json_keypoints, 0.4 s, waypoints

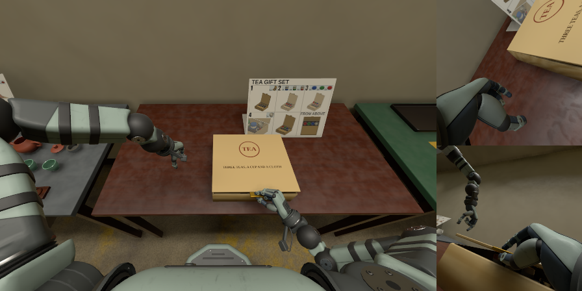R 341 -143 911, 49 78 -39, 57 5 82, 0, tips 11 28 104, 15 44 104, 5 38 53, -8 36 47. L 462 153 951, -22 4 -98, -95 20 22, 30, tips 13 -10 104, 13 -69 105, 5 -36 62, -8 -34 55. Base. Head 0 53. Camera 128 -1 1492, 60 0 -80, 0 -100 0
{"right": {"points": [282.9, -236.8, 957.5, 335.5, -143.5, 902.6, 347.2, -142.5, 919.2], "thumb": [11.0, 28.3, 104.0], "index": [14.6, 44.3, 103.9], "middle": [5.4, 38.2, 52.6], "ring": [-8.3, 36.1, 47.1]}, "left": {"points": [487.6, 148.4, 1067.7, 437.9, 158.3, 956.1, 485.2, 148.1, 945.1], "thumb": [12.8, -10.3, 104.1], "index": [12.8, -68.6, 105.3], "middle": [5.2, -36.4, 62.3], "ring": [-8.1, -33.8, 55.5]}, "base": [0.0, 0.0, 0.000], "head": [-0.001, 0.921]}

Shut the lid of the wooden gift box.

{"right": {"points": [282.5, -236.2, 950.3, 335.5, -143.5, 894.6, 347.2, -142.5, 911.2], "thumb": [16.1, 41.3, 101.0], "index": [15.2, 40.0, 102.2], "middle": [5.4, 38.2, 52.5], "ring": [-8.3, 35.2, 47.0]}, "left": {"points": [487.9, 148.4, 1067.3, 437.6, 157.8, 955.9, 486.1, 147.9, 944.7], "thumb": [12.7, -10.3, 104.4], "index": [12.8, -68.8, 105.3], "middle": [5.2, -36.3, 62.2], "ring": [-8.1, -34.0, 54.6]}, "base": [0.1, 0.4, 0.000], "head": [0.002, 0.920]}
